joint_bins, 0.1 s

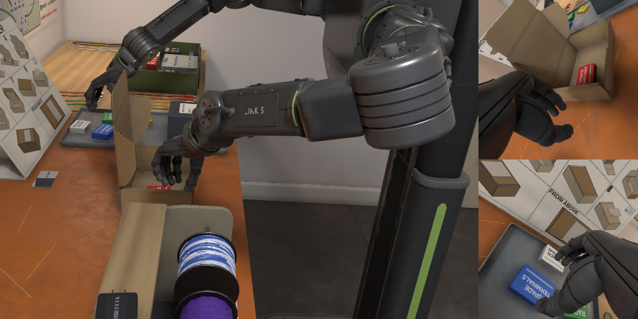R joints 94 44 -124 81 56 -41 76, 634 -294 78, 0 0 -100, 98 -22 0, 57, tips 13 5 104, 18 74 105, 4 74 105, -11 75 102, -23 76 91. L joints 103 74 -127 130 67 -28 14, 414 192 130, 5 -7 -100, -64 77 -9, 20, tips 12 -23 104, 18 -55 105, 3 -56 105, -11 -56 102, -23 -58 91. Torso joints 700. Base. Camera 393 1016 563, -8 -90 -42, -99 5 9

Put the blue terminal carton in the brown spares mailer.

121 125 129 122 124 131 130 164 128 132 128 128 128 128 128 129 128 128 128 128 128 128 128 128 128 128 128 128 128 128 64 128 128 128 128 128 128 128 128 128 128 128 128 128 128 128 128 128 128 128
